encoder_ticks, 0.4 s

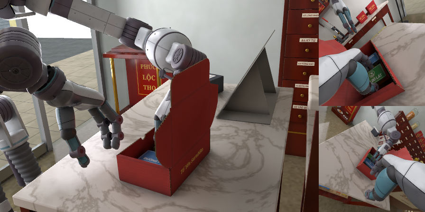R joints 71 64 -68 108 93 -53 -51, 636 -249 161, 25 -4 -97, 13 99 0, 60, tips 21 18 153, 30 98 155, 6 98 154. L joints 69 33 -70 83 94 -61 -62, 698 23 43, 10 -5 -99, 13 99 -4, 53, tips 21 -20 153, 30 -93 155, 6 -94 154. Torso joints 552. Base. Camera 1013 -736 482, -39 85 -36, 92 40 -6
2854,2776,1276,3281,3107,1444,1467,60,21,18,153,30,98,155,6,98,154,2832,2419,1250,2990,3116,1353,1345,53,21,-20,153,30,-93,155,6,-94,154,552,0,0,2048

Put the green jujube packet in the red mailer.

2854,2776,1276,3281,3108,1444,1466,60,21,18,153,30,97,155,6,98,154,2832,2419,1251,2989,3117,1354,1343,65,21,-14,153,30,-101,155,5,-101,154,552,0,0,2048
